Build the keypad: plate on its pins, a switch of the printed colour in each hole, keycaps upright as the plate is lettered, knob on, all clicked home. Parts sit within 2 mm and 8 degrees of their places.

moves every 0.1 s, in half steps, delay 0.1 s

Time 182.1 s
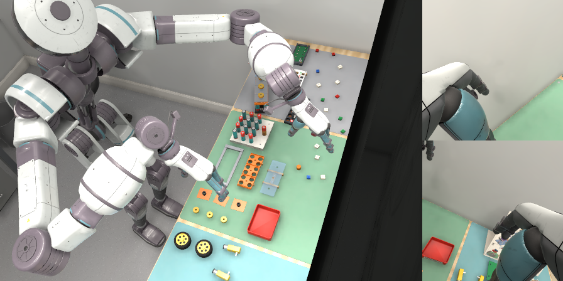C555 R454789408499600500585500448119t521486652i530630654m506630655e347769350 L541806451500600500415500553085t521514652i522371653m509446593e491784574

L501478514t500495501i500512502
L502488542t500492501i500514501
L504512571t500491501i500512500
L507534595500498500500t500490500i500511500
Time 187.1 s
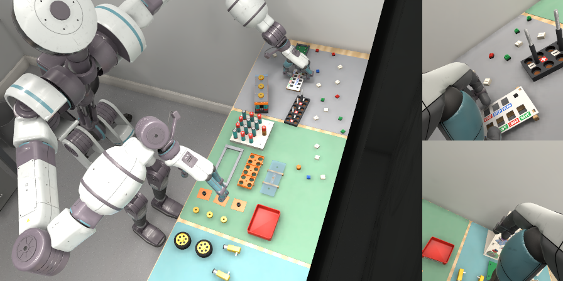C555 R454789408499600500585500448119t521486652i530630654m506630655e347768350 L546888596501600499408502538026t524474634i525410635m509446593e443765654

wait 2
L500504500
hold
L500506500t501500500
Li500500501
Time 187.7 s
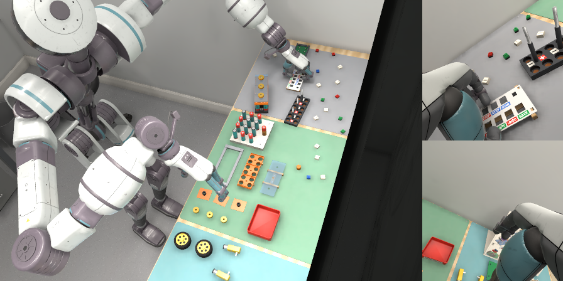C555 R454789408500600500585500448119t521486652i530630654m506630655e347768350 L546889596502600499408502538026t524474633i525410634m509446593e443765654

Lt501500500
hold
L500504500
L500500500
L500494500t500502500i500498501
L499492496t499505504i498493505
L499490494t496506507i498492507
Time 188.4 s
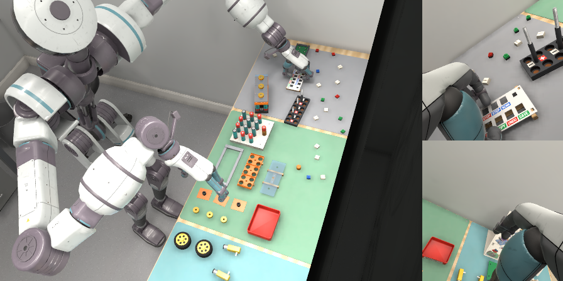C555 R454789408499600500585500448119t521486652i530630654m506630655e347768350 L546888596502600499408502538027t525475633i525409636m509446593e443765654

L496492491t498504506i498495505
L496496491t497502503i500499502
L496502493i500501500
L499508494
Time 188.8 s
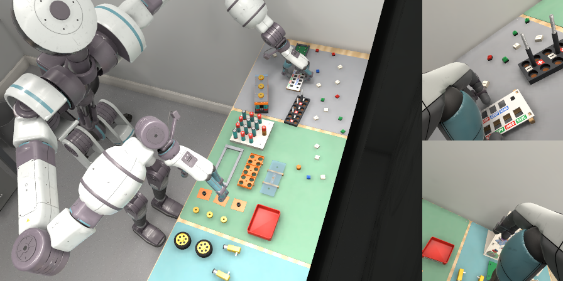C555 R454789408500600500585500448119t521486652i530630654m506630655e347768350 L546887594502600499408502538035t521480640i523403642m509446593e443764654

L500510498t502500500
L500508500
L500504500
hold
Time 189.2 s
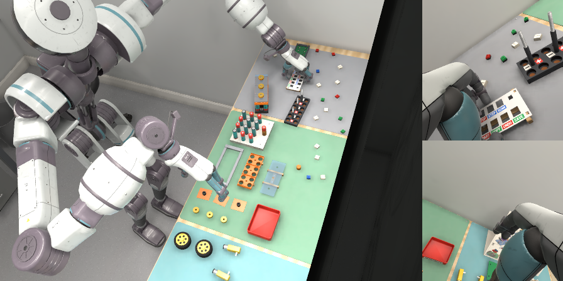C555 R454789408499600500585500448119t521486652i530630654m506630655e347768350 L546888593501600499408502538035t523480640i523403642m509446593e443765654

Lt501497494i501504494
Lt500496498i500502500
Lt500496500i500504500m500500498
Lt501497500i501504500m500500496
hold
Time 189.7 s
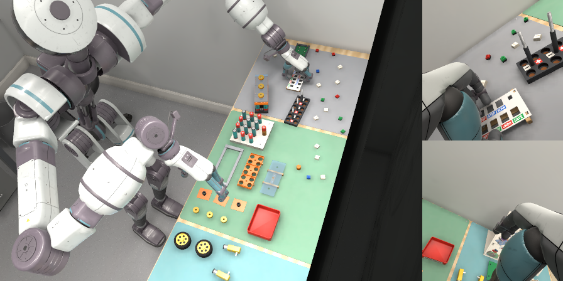C555 R454789408500600500585500448119t521486652i530630654m506630655e347768350 L546888593502600499408502538031t523477638i523406641m509446592e443765654

Lm500500496
Li500502499
L500500500m500500498
L500498500
Li500502499
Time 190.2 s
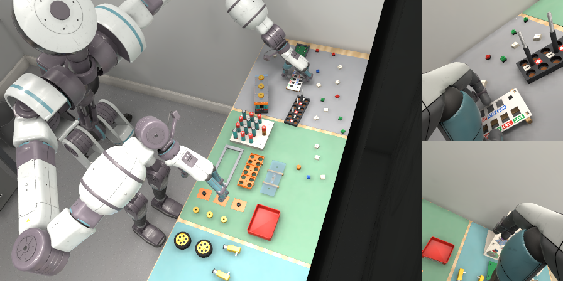C555 R454789408499600500585500448119t521486652i530630654m506630655e347768350 L545888593501600499408502538030t524477637i524407639m509446587e443765654

L500496502
L500494500
L500494500
L500494500
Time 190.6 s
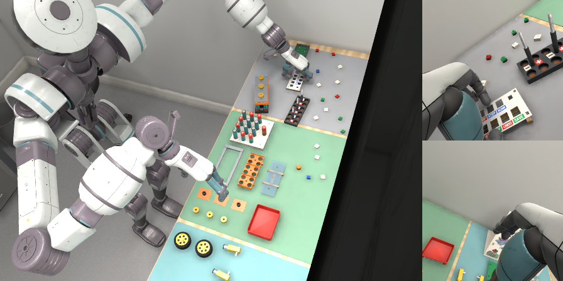C555 R454789408499600500585500448119t521486652i530630654m506630655e347768350 L545887593501600499408502538030t524477637i524407639m509446587e443765654

L500494500
L500496500
hold
hold
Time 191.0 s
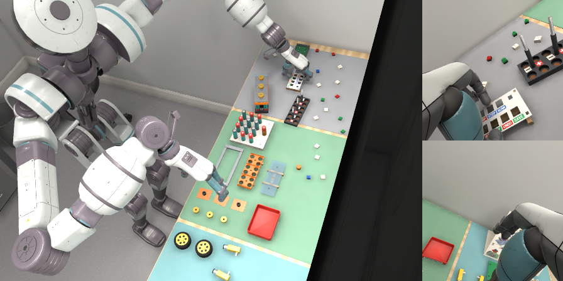C555 R454789408499600500585500448119t521486652i530630654m506630655e347768350 L546886593501600499408502538030t524477637i524407639m509446587e443764654

L500484500
L501466506m500500499
L509448523
L513446544e480472514
L523456571500500502500
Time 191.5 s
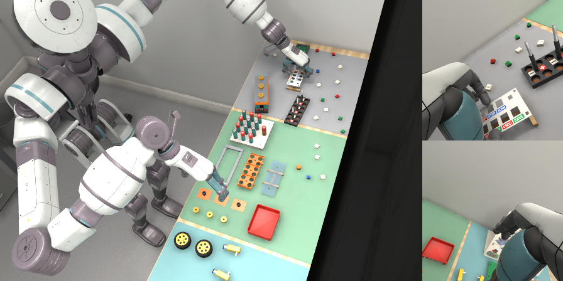C555 R454789408499600500585500448119t521486652i530630654m506630655e347768350 L546882594502600499408502538030t524477637i524407639m509446586e441760655

L529472590
L531488602
L533498601500500502500
L531504594
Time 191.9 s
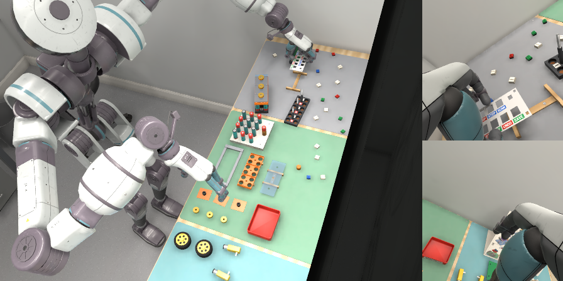C555 R454789408500600500585500448119t521486652i530630654m506630655e347768350 L550874609501600500408501538030t524477637i524407639m509446586e438756657

L527510584
L518518560
L511520536
L503516514
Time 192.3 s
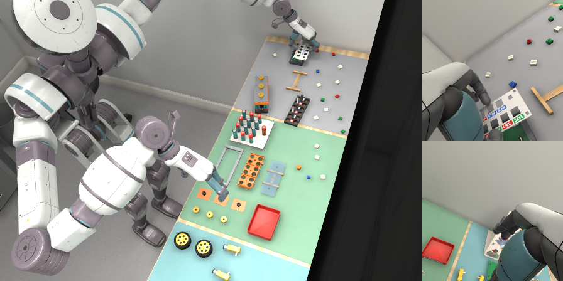C555 R454789408500600500585500448119t521486652i530630654m506630655e347768350 L557876629500600499408500539030t524477637i524407639m509446586e439759656

L501508504
hold
hold
hold
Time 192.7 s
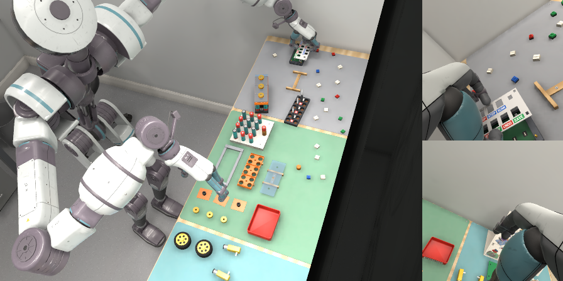C555 R454789408499600500585500448119t521486652i530630654m506630655e347768350 L557878631500600500408500539030t524477637i524407639m509446586e440761656

hold
hold
L498500502
hold
hold
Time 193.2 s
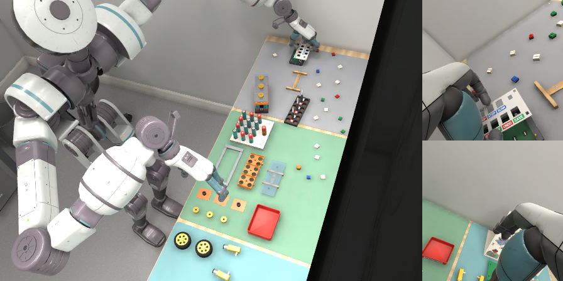C555 R454789408499600500585500448119t521486652i530630654m506630655e347768350 L557878631500600500408500539030t524477637i524407639m509446586e440761656

hold
L490510510
L479522518
L480528520
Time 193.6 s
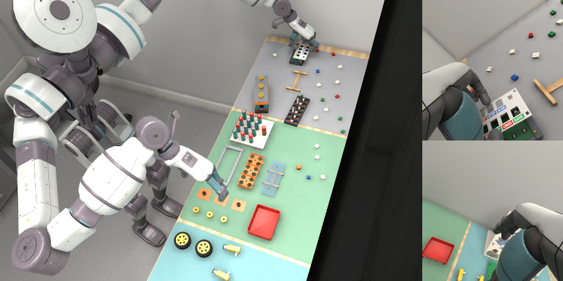C555 R454789408499600500585500448119t521486652i530630654m506630655e347768350 L556879632500600500408500539030t524477637i524407639m509446586e440760656

L486526513500500498500
L493522506
L498518502
L500514500
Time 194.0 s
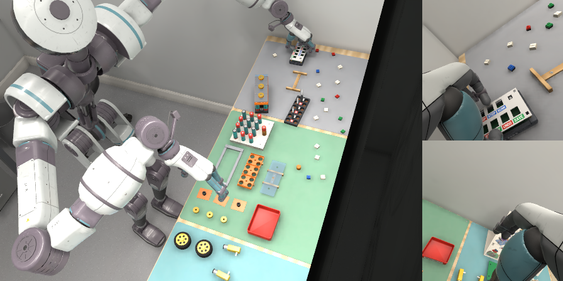C555 R454789409500600500585500448119t521486652i530630654m506630655e347768350 L553884635501600499408501539030t524477637i524407639m509446586e440761656

L500512500
L500508500
hold
hold
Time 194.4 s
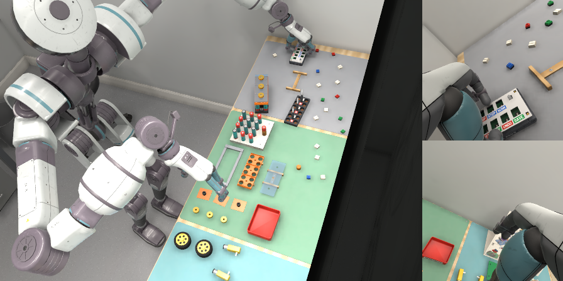C555 R454789408500600500585500448119t521486652i530630654m506630655e347768350 L553886635501600500408501539030t524477637i524407638m509446586e440762656

hold
L500490500t500496499i500503499m500500498
L500482500
L504474497t500495499i500504499m500499497
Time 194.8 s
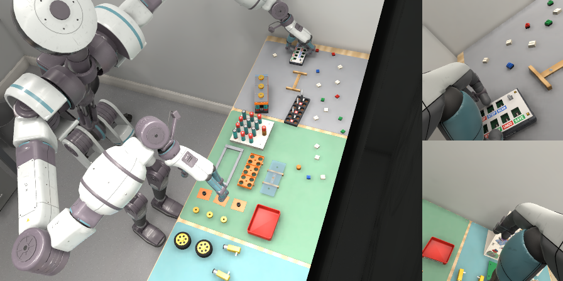C555 R454789408499600500585500448119t521486652i530630654m506630655e347768350 L553885635501600500408501539030t524477637i524408638m509446585e440762656

L507472494i501505499m500499497
L518476486500500502500t501494498i501505498
L525486481t500493498i501506498m500500498
L521494483
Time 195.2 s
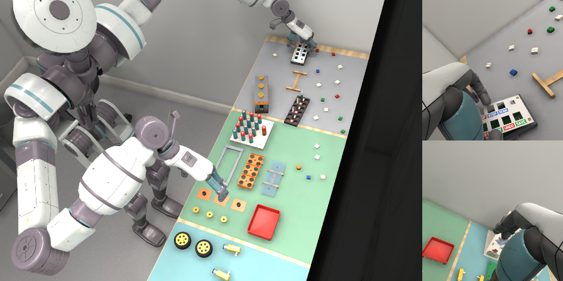C555 R454789409500600500585500448119t521486652i530630654m506630655e347768350 L555881634500600500408500539031t524477637i524408638m509445582e440760656

Lm500500498
L500494500
hold
hold
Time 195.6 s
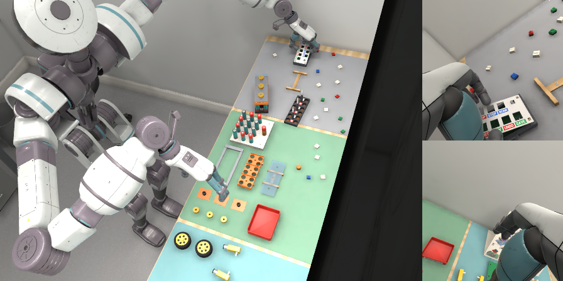C555 R454789408499600500585500448119t521486652i530630654m506630655e347768350 L557881632500600500408500539031t524477637i524407638m509445580e441762655

hold
L500502500
L498506498
L491508498
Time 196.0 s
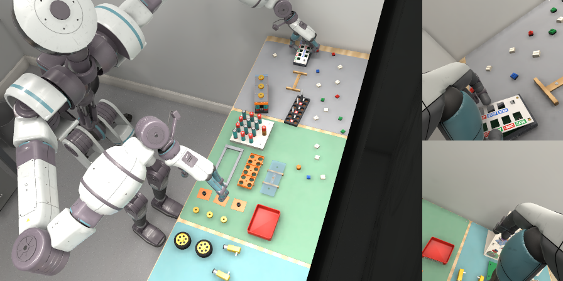C555 R454789408499600500585500448119t521486652i530630654m506630655e347768350 L557881632500600500408500539031t524477637i524407638m509445580e441762655

L485510497
L479512496
L472514493
L466512493
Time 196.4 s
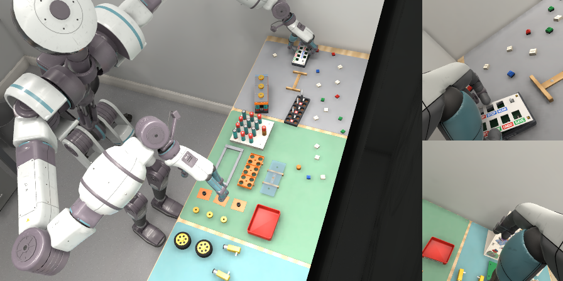C555 R454789409499600500585500448119t521486652i530630654m506630655e347768350 L555883631500600500408500538030t523476636i524406638m509445580e440761656

L463510491t502494499m500499499
L465506491t501494499
L466508493
L470510494
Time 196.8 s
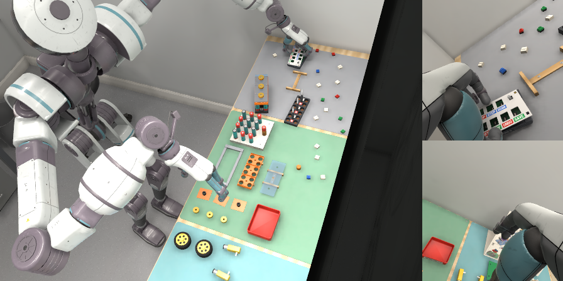C555 R454789408499600500585500448119t521486652i530630654m506630655e347768350 L549884630500600500408500538030t524475636i524406638m509444579e438758657

L474510495
L483510495
L487510497500500502500
hold
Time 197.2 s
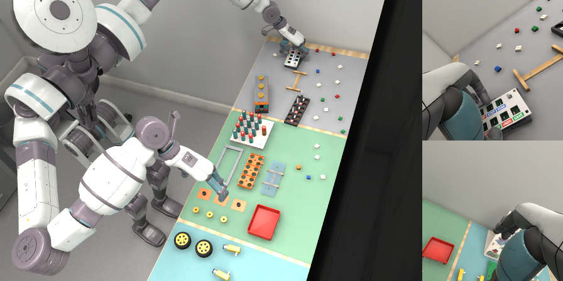C555 R454790408499600500585500448119t521486652i530630654m506630655e347768350 L545885629500600500408500538029t524474636i524406638m509444579e437756658

L495508497
hold
Lt500496499i501507498
Lt500499499i500504499m500501501
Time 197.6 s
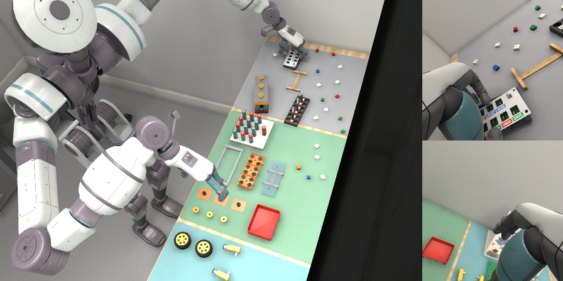C555 R454789408499600500585500448119t521486652i530630654m506630655e347768350 L544886629500600500408500538029t524475636i524406638m509444579e437756658

Lm500501503
Lm500501504
L500500502
L500496502500502500500m500501503
L504496501500506500500
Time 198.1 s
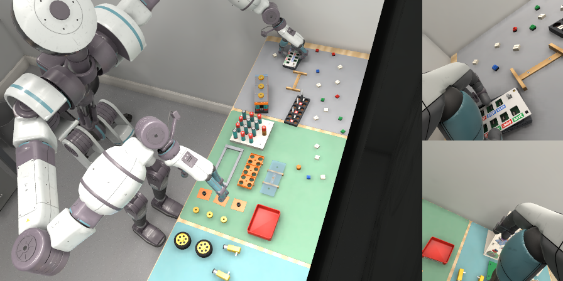C555 R454789408499600500585500448119t521486652i530630654m506630655e347768350 L544886629500600500408500538030t524476636i524407638m509445583e437756658

L506496501500510500500
L508498500500514500500
L510500500500514500500
L510500498500512500500
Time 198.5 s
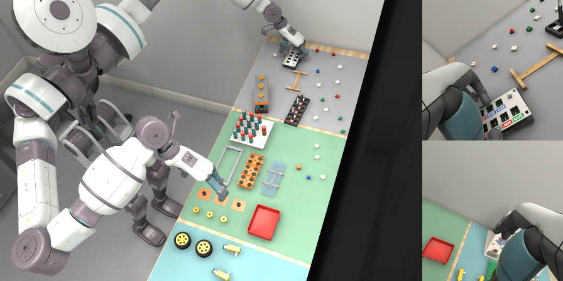C555 R454789408500600500585500448119t521486652i530630654m506630655e347768350 L545885629500600500410499544029t524476636i524407638m509446584e437758658

L506500499500510500500
L502498500
hold
hold
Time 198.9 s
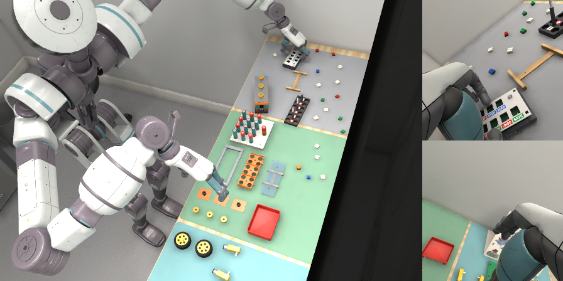C555 R454789408499600500585500448119t521486652i530630654m506630655e347768350 L546885629500600500414500551029t523476636i524407638m509446584e438759657

hold
L500502502497500496500
L498504502495500495500
L498504502
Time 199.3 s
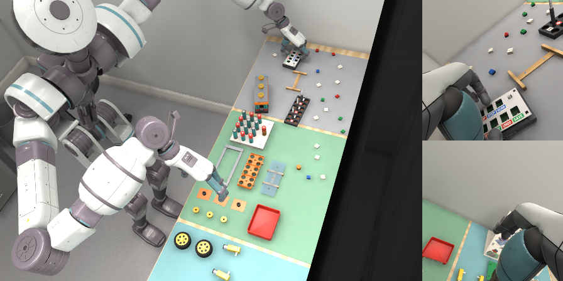C555 R454789408499600500585500448119t521486652i530630654m506630655e347768350 L546886629501600499414501551029t523476636i524407638m509446584e438759657

L498504502
L500504500
L500504500
L500504500
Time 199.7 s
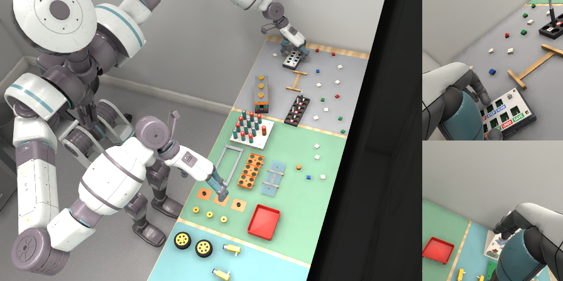C555 R454789408500600500585500448119t521486652i530630654m506630655e347768350 L546886629502600498414503551029t524476636i524407638m509446584e438760657

L500504500
hold
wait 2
Lt500498500i500502499m500500502
Lt499500502i500500502m500500504
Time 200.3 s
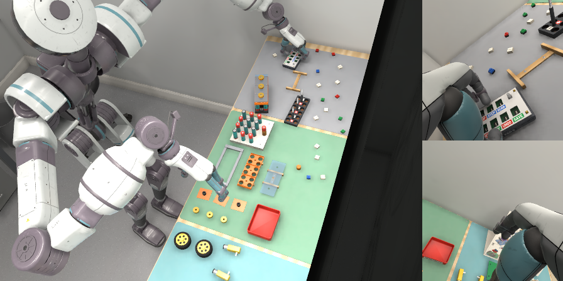C555 R454789408499600500585500448119t521486652i530630654m506630655e347768350 L546887629502600498414503551029t524476636i524407638m509446584e438760657

Lt499502503i499497503m500500507
Lt498504504i499496504m500500507
Lt497504503
Lt497504503i499496503
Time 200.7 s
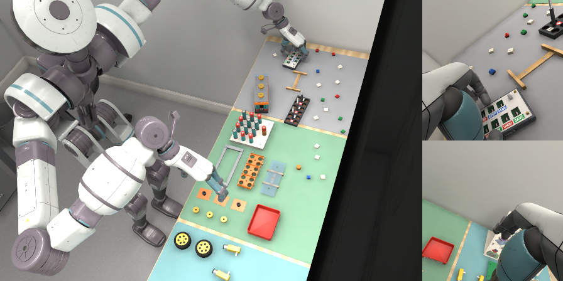C555 R454789408500600500585500448119t521486652i530630654m506630655e347768350 L546886629502600498414503551031t522477638i523405641m509446592e438760657

Lt497505503i500499501
hold
L500498502t502498495i501504494
L502480502t503494493i502507492
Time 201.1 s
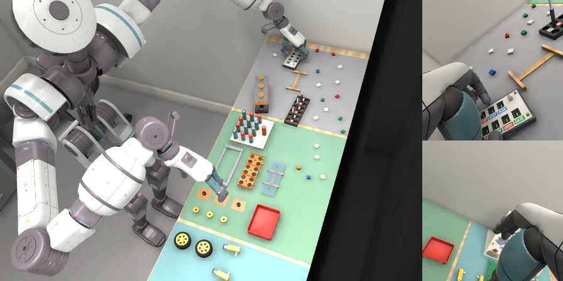C555 R454790408500600500585500448119t521486652i530630654m506630655e347768350 L546886628502600498414502550033t521477640i523403643m509446593e438760657

L509464494500494498500t503490494i502509494
L519458484500484500500t501491498i501510498
L525462474500480500500i501510500
L529464474500478500500t500497500i501510500
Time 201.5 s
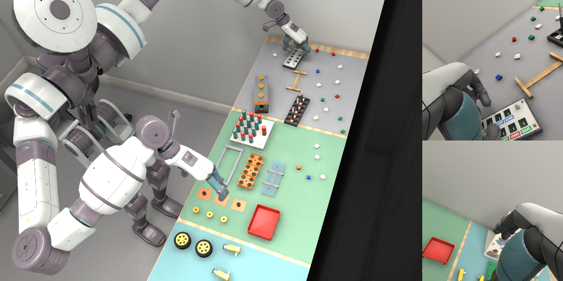C555 R454789409499600500585500448119t521486652i530630654m506630655e347768350 L549879627502600498410502544018t524468634i525414636m509446593e436757658

L533474471500476502500t500497500i501511500
L537486470500474502500t501495500i501505500
L538496468500474502500t501492500i501505500
L541498469500476500500t500491500i500504500
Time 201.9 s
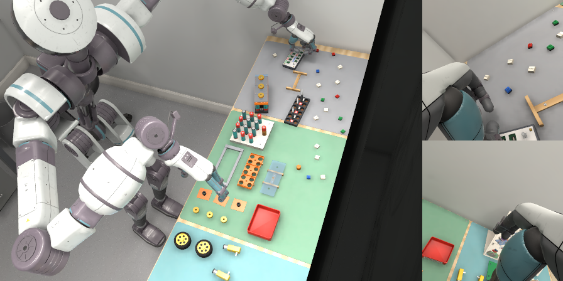C555 R454789408499600500585500448119t521486652i530630654m506630655e347768350 L555875621501600499404501528008t524463634i527425636m509446593e439755656

L540500467502474500500t500501499i500501499
L553512459502466500500t500502498i501504498m500500499
L563530450502458502500t500501500i500501500m500499500
L551542459502466502500t500495500
